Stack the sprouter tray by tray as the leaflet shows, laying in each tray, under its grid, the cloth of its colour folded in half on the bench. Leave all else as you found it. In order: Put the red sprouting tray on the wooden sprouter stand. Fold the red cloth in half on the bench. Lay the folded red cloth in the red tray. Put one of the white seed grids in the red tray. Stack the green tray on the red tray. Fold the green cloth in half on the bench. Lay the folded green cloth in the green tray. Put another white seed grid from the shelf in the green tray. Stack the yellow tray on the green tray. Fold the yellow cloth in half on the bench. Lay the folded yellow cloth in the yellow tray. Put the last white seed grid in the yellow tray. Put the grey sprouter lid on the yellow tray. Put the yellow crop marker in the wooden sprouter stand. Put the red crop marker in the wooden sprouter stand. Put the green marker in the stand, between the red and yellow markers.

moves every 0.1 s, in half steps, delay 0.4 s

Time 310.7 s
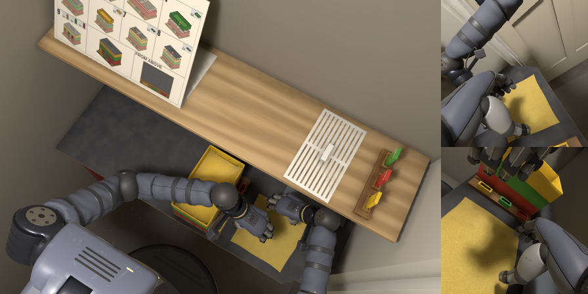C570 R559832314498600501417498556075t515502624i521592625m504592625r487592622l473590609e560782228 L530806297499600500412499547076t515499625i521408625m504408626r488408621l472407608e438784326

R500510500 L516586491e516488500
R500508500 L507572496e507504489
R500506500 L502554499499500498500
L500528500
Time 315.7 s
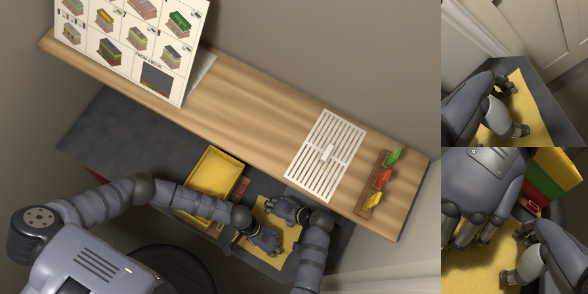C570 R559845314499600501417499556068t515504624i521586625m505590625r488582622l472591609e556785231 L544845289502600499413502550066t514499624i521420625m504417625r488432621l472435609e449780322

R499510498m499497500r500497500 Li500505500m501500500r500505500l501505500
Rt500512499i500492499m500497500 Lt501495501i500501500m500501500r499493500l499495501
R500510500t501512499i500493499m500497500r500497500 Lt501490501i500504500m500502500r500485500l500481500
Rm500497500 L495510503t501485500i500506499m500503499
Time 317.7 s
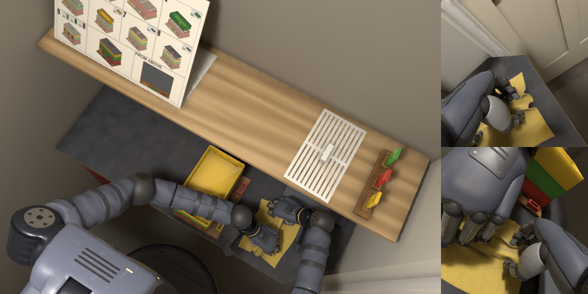C570 R560845314500600500417500556033t516522624i521566624m504573624r488568622l472591609e557784231 L544845289501600500413501550024t516474623i520437624m504431625r488437621l472434609e449780322

Ri500498500r500499500 Li500504499r499503501l500504500
R498508501t500506499r500498500 Lt500497499i500504499m501506499r499502501
R498510501t500507499i500498500m500498500 Lr499501500l501503500
Rm500498500r500498500 Lt500498500i500503500m500505500
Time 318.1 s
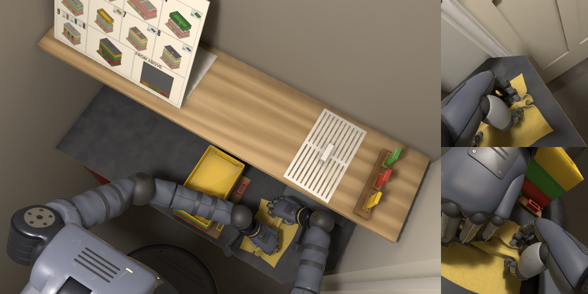C570 R560845314500600500417500556027t515526623i520564624m504572624r488567622l472591609e556785231 L544845289502600500413501550014t516468623i520442624m503435625r488442621l472439609e449780322

Ri500498500 Lt500498500i500503500r500500501
Rt500507499m500498500r500498500 Lm500505499r500500501l500501500
Rt500508499i500498500 Lt500497499i500504499m500505499r500501501l500502500
Ri500497499m500498500 Lt500496499m500505499r500501500
R497508502t500509498m500498500r500499500 L496508505m500505499l500502500
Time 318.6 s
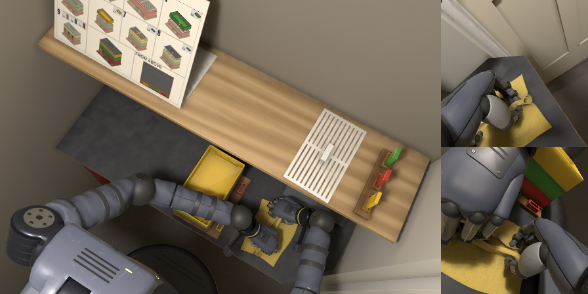C570 R560845314500600500417500556024t516528623i520563624m504570624r488565622l472591609e556785231 L544845289502600500413502550008t516465622i521446624m504439625r487447621l473444609e448780322

R497506502i500497499r500498500 Li500504499
L496506505t501496499i500505499m500505499r500501501l500501500
Rm500499500 Ll500501500
Rt500504499i500499500m500499500 Lt501496499m500504499l500502500
Rr500499500 Lt501495499i499506498m500504499r500501500
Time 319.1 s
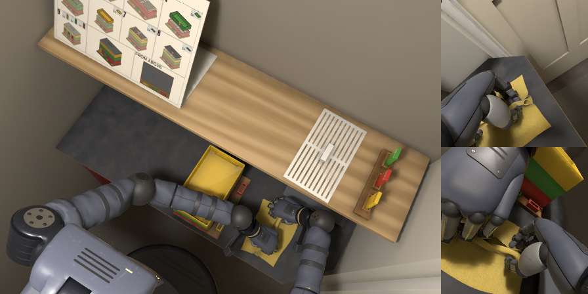C570 R560845314500600500417500556020t516529624i520560624m504567624r488563622l472591609e556785231 L544845289502600500413502550005t515463622i521446624m504441625r488449621l473446609e449780322

Rt500502500i500499501
R500506500 Ll500501500
Ri500499500m500499501 Lt501494499i500506498m500503499r500501500l500501500
Rt500502500i500499500r500498500 L498508504i500507498
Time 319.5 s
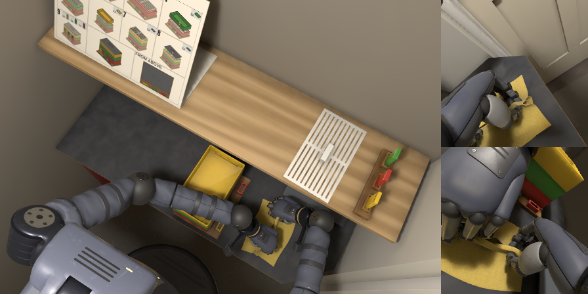C570 R559845315499600500417499555011t516536622i520558623m504565624r488561622l472591609e556785231 L544845289501600500413501550003t515463622i521447625m504444625r488450622l472448609e448780322

R502508499m500499501 Ll500501500
Rt500502499i500499500m500499500 L497508502m501502500r500501500l500501500
Rt500502499i500499500m500498500r500498500 Lt501494498i499507498l500502500
Lr500501500
Ri500499500 Li500508497m500502499
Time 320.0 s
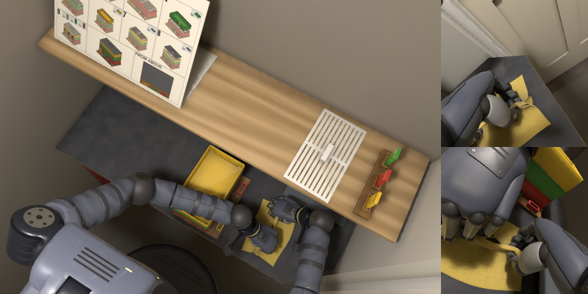C570 R559845315499600501417499555008t516538622i520557624m504564624r488560622l472591609e556785231 L544845289501600499413501549000t515462623i521447625m504447624r488452622l472449609e448780322

R502506496 Lt501493498
hold
Lm500502500
hold
hold
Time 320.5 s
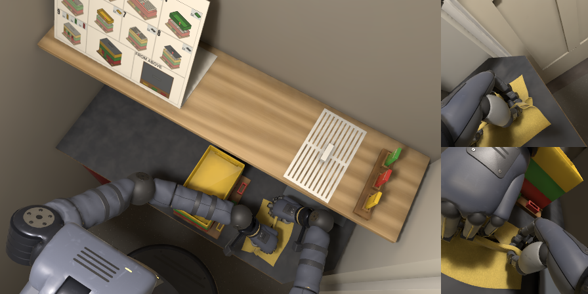C570 R559845315499600501417499555005t517540621i520556624m504563624r488558622l472590609e556785231 L544845289502600500413502549000t515462623i521448626m504448624r488453622l472451609e448780322

Lm500502499
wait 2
R502502496 L497504502
R502496496 L497500502
R502490496497500499500 L498494501
R501482497t499501500i500499500 L500486500501502502500
R502478499499500498500 L502480499
R503480498 L503480498501500502500
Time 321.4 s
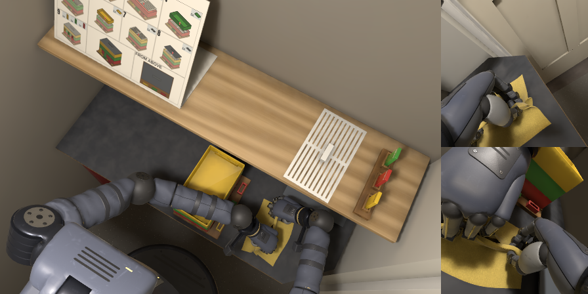C570 R559845315499600501417499555005t517540621i520556624m504563624r488558622l472590609e556785231 L544845289501600500413501550000t516462623i522448625m504448625r488453622l472451609e448780322

R503484498499500498500t500501500i500499500m500499500r499499500 L503484498
R502488499 L503488498
Rt500502500
Ri500498499r500499500
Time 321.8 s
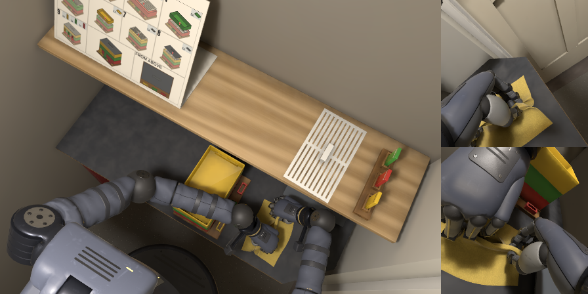C570 R560842314500600499417500556004t516540621i520555624m504562624r488558622l472591609e557784230 L544842289500600500414500550000t516462623i522449625m504448625r488453622l472451609e449779323

R500500500m500499500
L500500500
Rr500499500
Rt500502499
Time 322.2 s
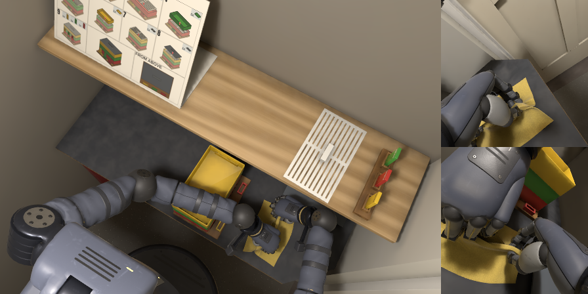C570 R560840314501600499417501556003t516541622i521555624m504561624r487557622l472590609e558783230 L544840289499600500413499550000t516462623i522449625m504448625r488453622l472451609e449778324

L500498500
R500494500 L502494499
R502486499 L503486498
R505478497i500498500 L505478497
R507474496 L509472495
R509472495 L512470493
R510472494 L515472494
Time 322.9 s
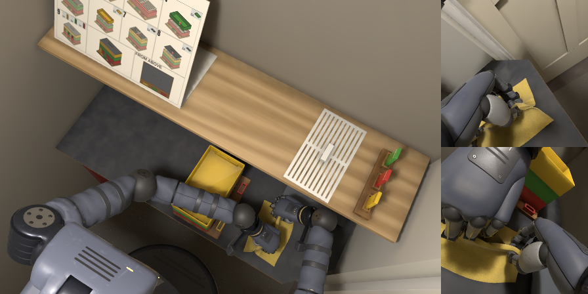C570 R560839314500600499417501556002t516541622i521555624m504560624r487556622l472590609e558783230 L544839289499600500413499550000t516462623i522449625m504448625r488453622l472451609e450777324

R513474495503500501500 L515474494
R517476493 L517476490e519476505
R519478489 L519478489e525468507
R521480488 L521480488e522474499
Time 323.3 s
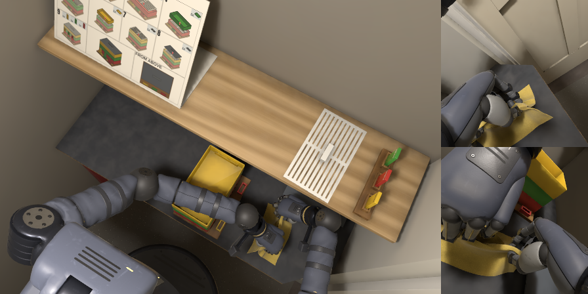C570 R562833313501600499417501556002t515541622i521555624m504560624r487556622l472590609e560781228 L547833288500600500413499550000t516462623i522449625m504448625r488453622l472451609e451776324

R522484487 L521482485497500499500e522484490
R521486485 L522484487
R519488489 L518488492
R512492493 L512494493
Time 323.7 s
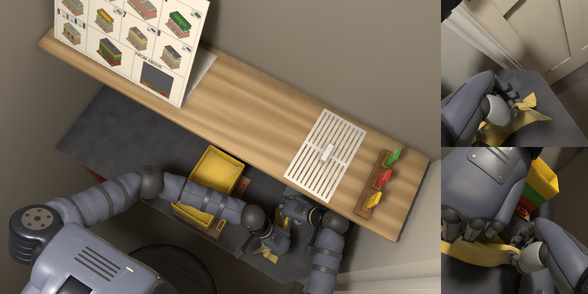C570 R566828311500600500417500556002t515541622i521555624m504560624r487556622l472590609e562779227 L551828286499600501413499550000t516462623i522449625m504448625r488453622l472451609e456771325

R507496496 L506498494
hold
L498500501
hold
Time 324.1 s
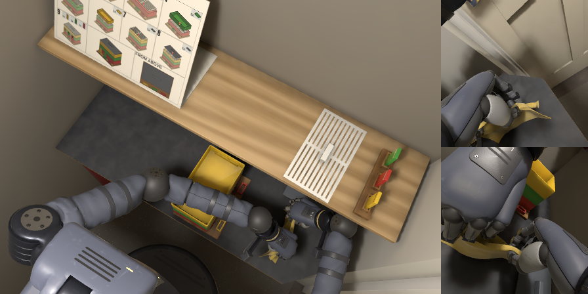C570 R570825308500600500417500556002t515541622i521555624m504560624r487556622l472590609e564777225 L555825283500600499413500550000t516462623i522449625m504448625r488453622l472451609e460768322

hold
hold
hold
hold
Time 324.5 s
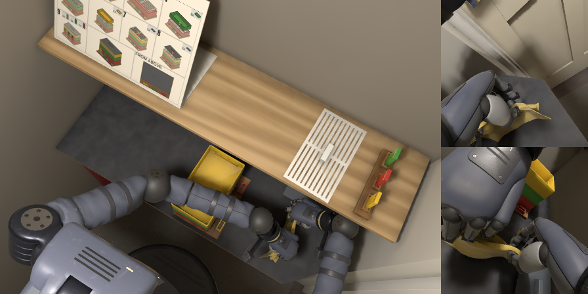C570 R570825308500600500417500556002t515541622i521555624m504560624r487556622l472590609e564777225 L555825283500600499413500550000t516462623i522449625m504448625r488453622l472451609e461768322

R495494503 L497492502
R490486506501500502500 L491484505
R484478509503500505500 L483476510502498499500
R477474511504502507500 L478474513
R471480514503502505500 L472480516
R467490519502500503500 L467490519
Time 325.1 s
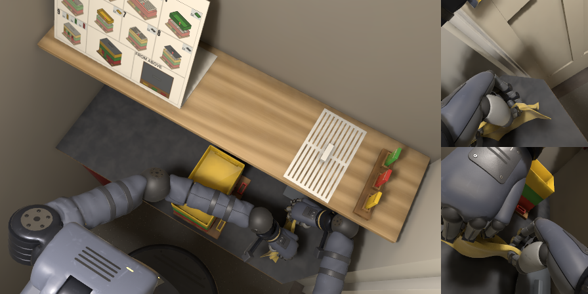C570 R570824308500600500417500556002t515541622i521555624m504560624r487556622l472590609e564777225 L555824283500600500413500550000t516462623i522449625m504448625r488453622l472451609e460768322

R465496520 L465496520
R464496521501500502500 L465498520
R465496520501500502500 L464498518
R465498520 L463498519
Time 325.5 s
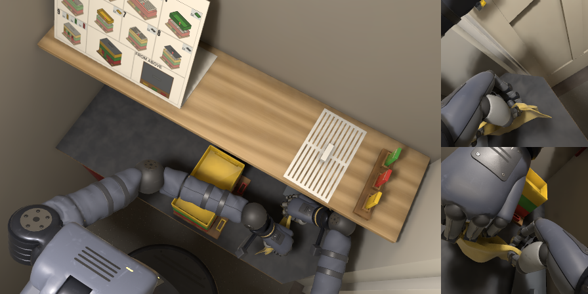C570 R565820311496600503417495556002t515541622i521555624m504560624r487556622l472590609e564777225 L550820286500600500413500549000t516462623i522449625m504448625r488453622l472451609e456767328

R464500521501500502500 L464498521
R464500521 L465500520
R465504520500500500500 L465504520
R466510517499500498500 L467510519
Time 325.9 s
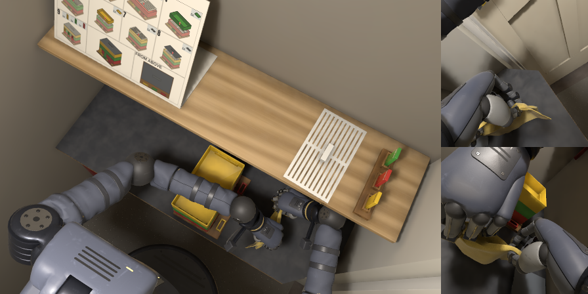C570 R557819315495600503417494556002t515541622i521555624m504560624r487556622l472590609e562779228 L542819290500600500413500549000t516462623i522449625m504448625r488453622l472451609e449768333

R471518514 L472518516
R479524512498500497500 L481526511
R493532504497500495500 L493534504
R505534497497500495500 L507536496501500502500
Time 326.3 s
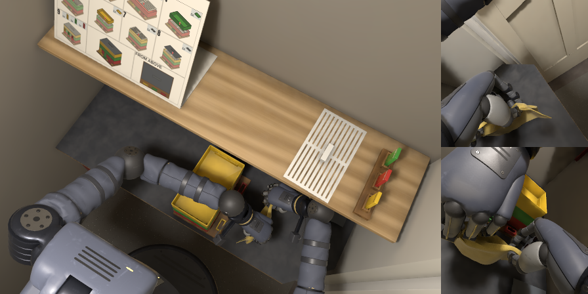C570 R549820320495600503417494556002t515541622i521555624m504560624r487556622l472590609e560781231 L535820295500600500413500549000t516462623i522449625m504448625r488453622l472451609e442769338

R519530489498500497500 L521530488
R528522484499500498500 L527522482e528500481
R533514481499500498500 L530514480
R533512481 L533510481
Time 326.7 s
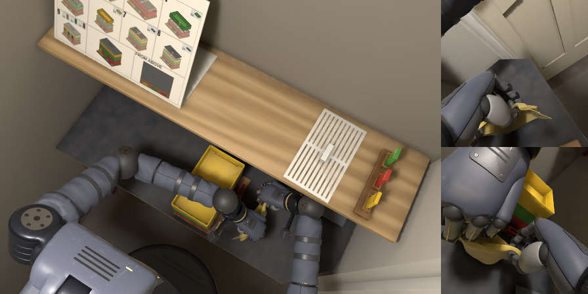C570 R546826322498600501417497556002t515541622i521555624m504560624r487556622l472590609e558783233 L531826297500600500413500549000t516462623i522449625m504448625r488453622l472451609e437772339

R533514481499500498500 L533514481
R531518482499500498500 L531518482
R529522483 L529522483
R526524485 L526524485
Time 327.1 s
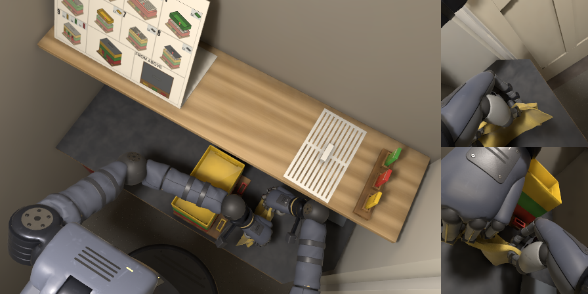C570 R552830318499600500417499556002t515541622i521555624m504560624r487556622l472590609e558783231 L538830293500600501413499549000t516462623i522449625m504448625r488453622l472451609e443772335

R520520486 L519520489
R513516490 L514514492
R507508496 L507508496
hold
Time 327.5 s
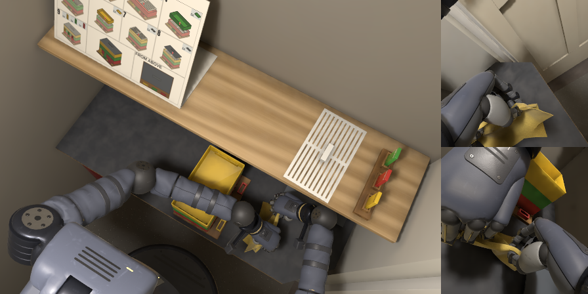C570 R559834315500600500417500556002t515541622i521555624m504560624r487556622l472590609e559782229 L544834289499600501413499549000t516462623i522449625m504448625r488453622l472451609e449773329

hold
hold
hold
R502504499 L502502499
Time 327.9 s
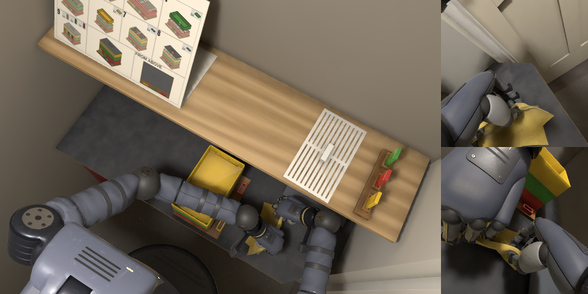C570 R562837313500600500417500556002t515541622i521555624m504560624r487556622l472590609e559782229 L547837288500600501413499549000t516462623i522449625m504448625r488453622l472451609e453774325

R505508497 L505506497
R509512495 L507512496
R510516494 L507516496499502498500
R509518492500498500500 L507520496
R508518493 L504520495
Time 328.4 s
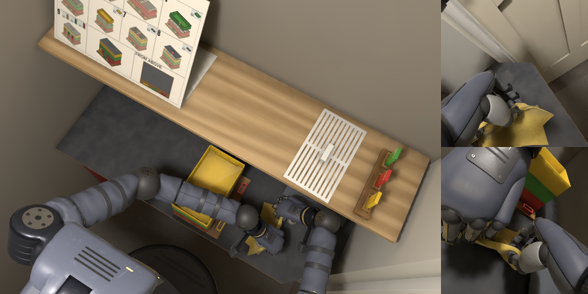C570 R562838313500600500417500556002t515541622i521555624m504560624r487556622l472590609e559782229 L547837288500600501413499549000t516462623i522449625m504448625r488453622l472451609e453774325

R507516496 L501516497
R505512497 L502510499
hold
L500502500
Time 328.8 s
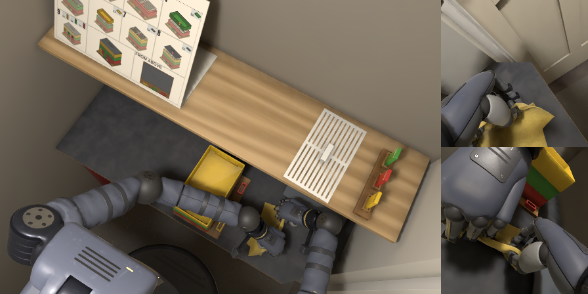C570 R564841311500600500417500555002t515541622i521555624m504560624r487556622l472590609e559782229 L548841287500600500413500550000t516462623i522449625m504448625r488453622l472451609e454775322

R498500501
hold
hold
hold
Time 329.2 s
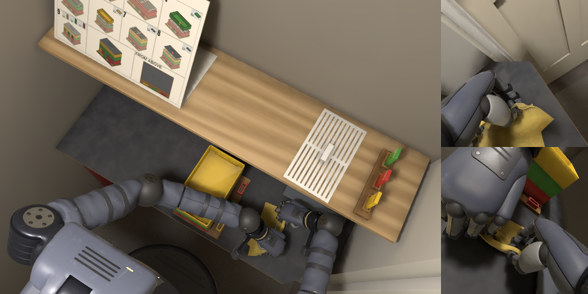C570 R565843311500600500417500555002t515541622i521555624m504560624r487556622l472590609e559782229 L549843287500600500413500550000t516462623i522449625m504448625r488453622l472451609e455776320

Rt500501500i500499499m500501500r500501500l500498500 Lt500495499i499505499m500500499r499498500l500498500
Rt500493502i500506501m500505501r500505500l500494501 Lt500503500i499495500m500492500r499489501l498491501
Rt500485502i500514501m500509501r500510500l501490501 Lt500512501i499486500m500483501r499476502l499480501
Rt500482502i500516501m500510501r500514500l500489500 Lt500515501i500480500m500483501r500483500l500479500
Rr500512500 Lt500513501i500483500m500487501r501491499l501487499
Rl500496500 Li500491500r501494499l501493499
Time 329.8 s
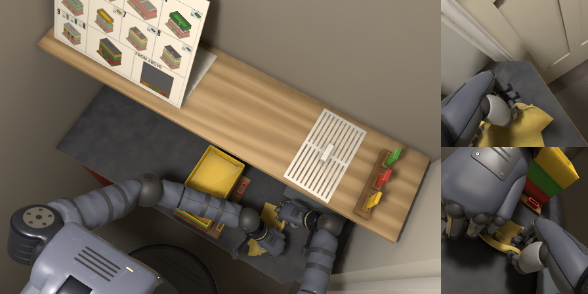C570 R565843311500600500417500555002t515540622i521555624m504561624r487556622l472590609e559782229 L549843287500600500413500550000t515462623i522449625m504448624r488453621l472451609e454776320

Rl500497500 Lm500498500l501496500
hold
hold
hold
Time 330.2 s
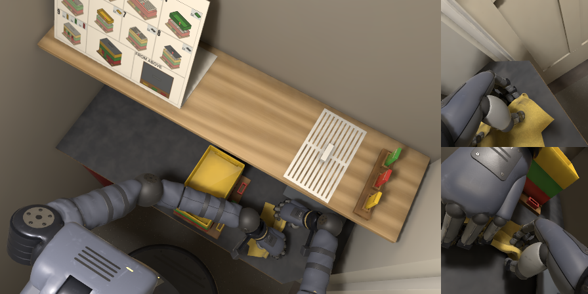C570 R565843311500600500417500555031t515524624i521570625m504571625r487569622l472577610e559782229 L549843287500600500413500550030t515475624i521431626m504431625r487433622l472430610e454776320

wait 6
R500464500t500492500i500508500m500508500r500508500l500507500 L500466500498500501500t500508500i500492500m500492500r500492500l500492500
R500436500502502499500 L500436500
R500450500 L500448500
R499484498500500500500
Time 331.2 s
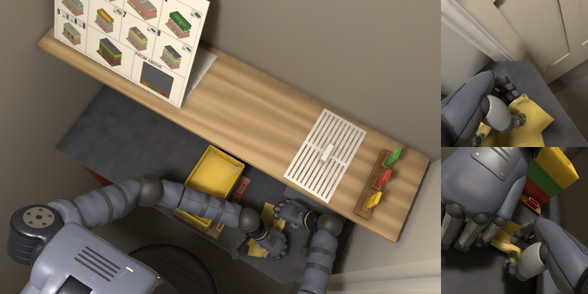C570 R565843311500600500417500555035t515522624i521571625m504572625r487572622l472574610e559782229 L549843287500600500413500550035t515478624i521429625m504429625r488428622l472426610e454776320

hold
hold
R500500500 L500500500
hold
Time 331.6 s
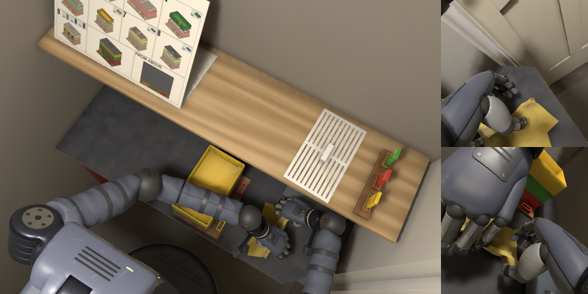C570 R565834311500600501417500556049t515515624i521579625m504579625r487579622l472581610e561781227 L549834287500600500413500550049t515485624i521421625m504421625r488421622l472419610e454773324

R498498501
R498498501
hold
hold
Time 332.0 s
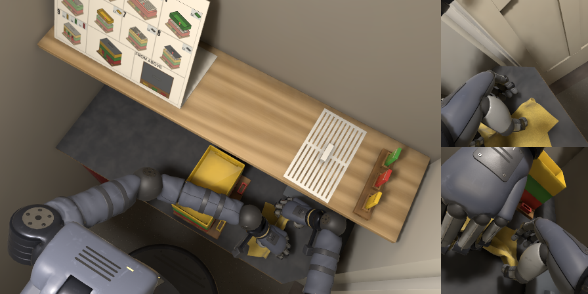C570 R565834311500600500417500556050t515514624i521579625m504580625r487580622l472581610e561780227 L549834287500600499413500550051t515486624i521421625m504421625r488420622l472419610e454773324

hold
R507496524500502500500
R515490549500504500500
R516488563500504500500
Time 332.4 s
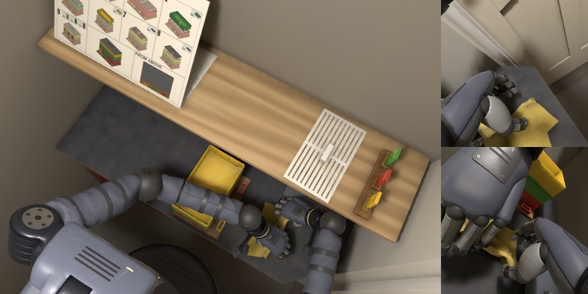C570 R565834311500600500417500556050t515514624i521579625m504580625r487580622l472581610e561780227 L549834287500600499413500550051t515486624i521421625m504421625r488420622l472419610e454773324

R514490556498504501500
R508492534
hold
hold
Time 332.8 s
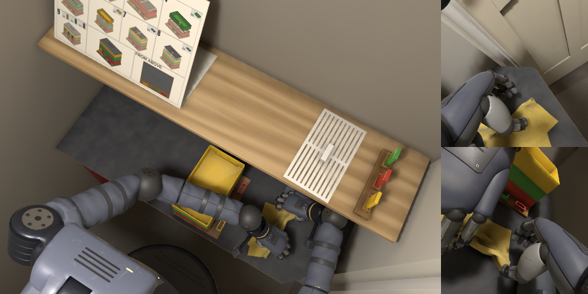C570 R567833318500600500418500557050t515514624i521579625m504580625r487580622l472581610e561780232 L549834287500600500413500550051t515486624i521421625m504421625r488420622l472419610e454773324

hold
hold
hold
R501500502
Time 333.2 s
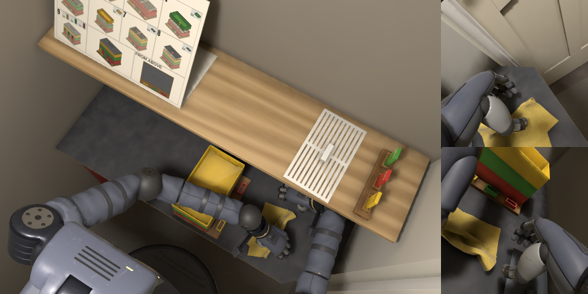C570 R568832324500600499419500558050t515514624i521579625m504580625r487580622l472581610e561778241 L549834287500600499413500550051t515486624i521421625m504421625r488420622l472419610e454773324

R501502502
hold
hold
hold
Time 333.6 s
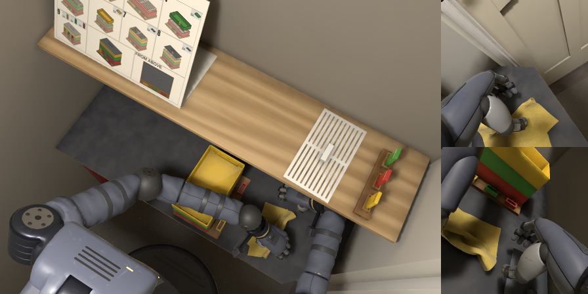C570 R568832324500600500419500558050t515514624i521579625m504580625r487580622l472581610e561779241 L549834287500600499413500550051t515486624i521421625m504421625r488420622l472419610e454773324

R488500495t500503500i500499500m500499500r500498500l501499500 L499500498500498500500
R475500489500498500500t500508500i500497500m500498500 L498500497
R460502484500494500500t500503500i500499500m500499500 L494502494500498500500
R451506482502492499500t500506500i500497500m500498500 L494504494500496500500
R451516482503492501500t500497500i500499500 L495512496502496499500
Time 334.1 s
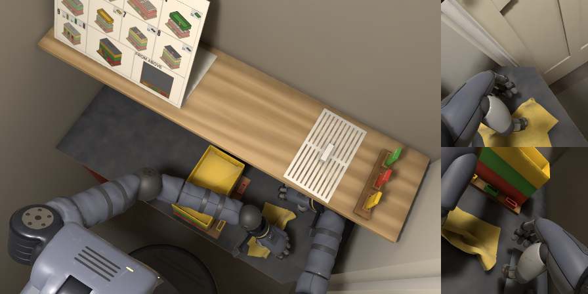C570 R568832324500600500419500558050t515514624i521579625m504580625r487580622l472581610e561778241 L549834287500600499413500550051t515486624i521421625m504421625r488420622l472419610e454773324

R460526484501494502500 L495520496502496499500
R476530491i500501500 L496524498e496506498
R490528494500498500500 L498522501e499504498
R496518498 L501512502e501502497
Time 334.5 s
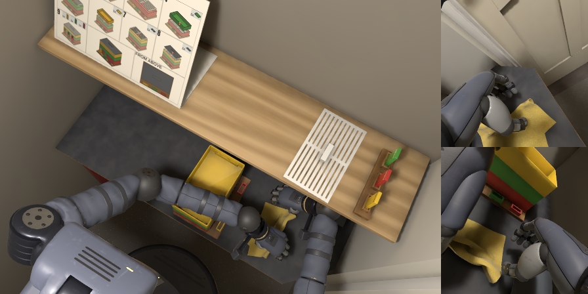C570 R561833321500600500417500555044t515519624i521577625m504578625r487578622l473580610e559781236 L548835286500600499412500548051t515486624i521421625m504421625r488420622l472419610e453774324

R500506500 Le499500498
hold
hold
R500504500 L498504501
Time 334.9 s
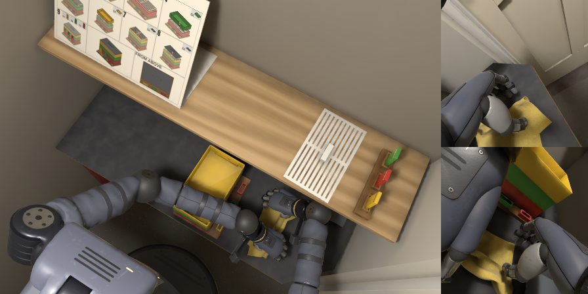C570 R555838319500600501415499553046t515516624i521577625m504577625r487578622l473580610e557784234 L547839285500600500411500546051t515486624i521421625m504421625r488420622l472419610e453775323

R502510499 L498510501
R502516499498500501500 L498516501
R502518499 L500516500497500499500
R502516499 L500514500
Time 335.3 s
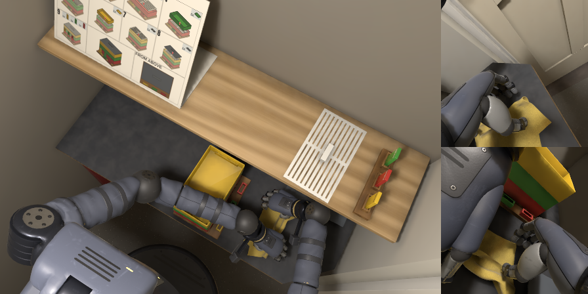C570 R555839319500600501415499553046t515516624i521577625m504577625r487578622l473580610e557784234 L547840285500600500411500547051t515486624i521421625m504421625r488420622l472419610e453775323

R500514500 L500512500
R500508500
hold
hold
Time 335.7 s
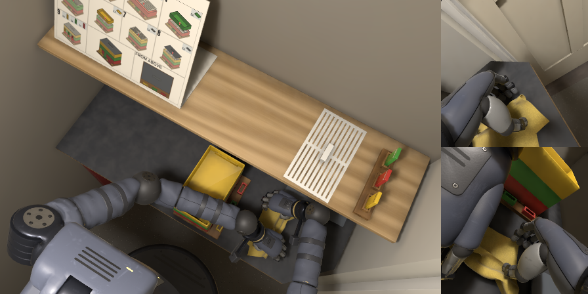C570 R555842319499600500415499553046t515516624i521577625m504577625r487578622l473580610e556784235 L547843285500600499412501547051t515486624i521421625m504421625r488420622l472419610e453776322

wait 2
R500502500 L500502500
R500506500 L500506500
R500510500 L500508500
R500510500 L500508500
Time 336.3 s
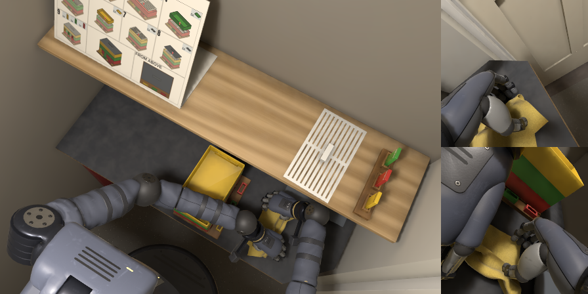C570 R556844319499600500415499553046t515516624i521577625m504577625r487578622l473580610e556785235 L547844285501600499411501546051t515486624i521421625m504421625r488420622l472419610e453777321

R500512500 L498510501t500499500
Rm500501500
Rm499501500
R502510499t499501501
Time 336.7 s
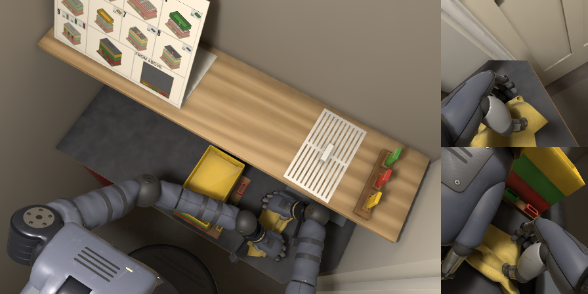C570 R556845319499600500415499553046t515516624i521577625m504577625r487578622l473580610e555785235 L547845285501600499411501546051t515486624i521421625m504421625r488420622l472419610e453777320

Lt501499501
Rt499502501m500501501
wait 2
R499510498498500501500 L501508502500500500500
R499510498497500499500 L501508502501500502500t502499500
hold
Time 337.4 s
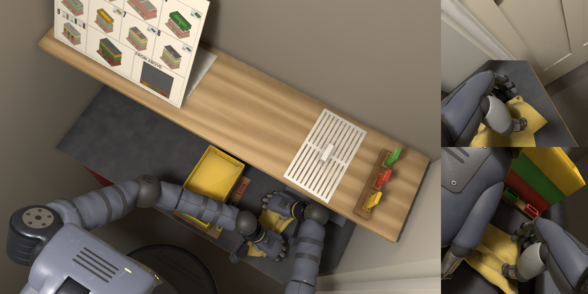C570 R556845319500600500415500553046t516516625i521577625m504577625r487578622l473580610e555785235 L547845285500600499411501546051t514486625i521421625m504421625r488420622l472419610e453777320

R501508497m501501500 Lt501498500
hold
Rt499501499
Lt501497500
hold
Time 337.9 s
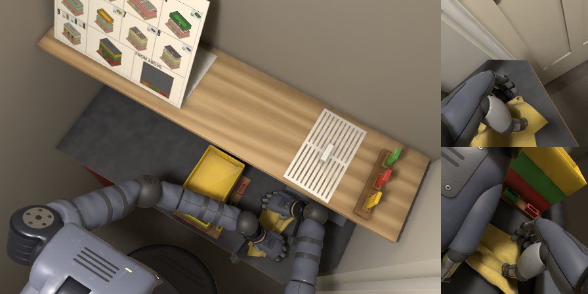C570 R555845319501600499415501553046t515516625i521577625m504577625r487578622l473580610e555785235 L547845285499600500411499547051t515487625i521421625m504421625r488420622l472419610e454777320

R500508500
Rt499501500i501499501
Rm500501501
hold
Rt500505500i500494500m500496500r500495500l500497500 Lt500494500i500505500m500505500r500505500l500503499
R501510497m500495500
Ri500493499r500495500l500497500 Li500505500m500505500r500506500l500503500
Rt500504500i500493499m500495500r500495500l500497500 Li500505500m500505500r500506500l500506500
Rt500504500i500498499m500495500r500495500l500497500 Li500505500m500505500r500506500
